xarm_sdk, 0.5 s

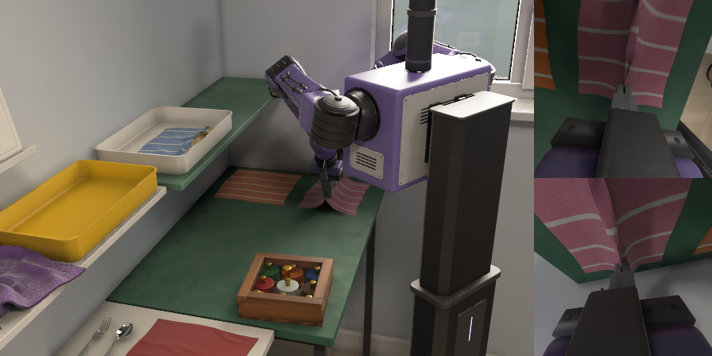R 550 -233 830, 19 -28 -94, 85 53 2, 2. L 458 -89 831, 15 -20 -97, -85 -53 -2, 2. Base. Camera -892 1138 1709, 74 -54 -41, -60 -80 -3
right.set_servo_cartesian([549.7, -233.3, 829.5, 179.1, 19.8, 121.9])
right.set_gripper_position(17)
left.set_servo_cartesian([458.1, -88.9, 831.4, -179.0, -14.2, -58.0])
left.set_gripper_position(18)
base.move(0.0, 0.0, 0.0)

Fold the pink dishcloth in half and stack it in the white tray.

right.set_servo_cartesian([530.1, -182.9, 917.3, 174.0, 19.6, 116.0])
right.set_gripper_position(0)
left.set_servo_cartesian([449.1, -33.4, 919.0, -173.8, -14.0, -63.7])
left.set_gripper_position(0)
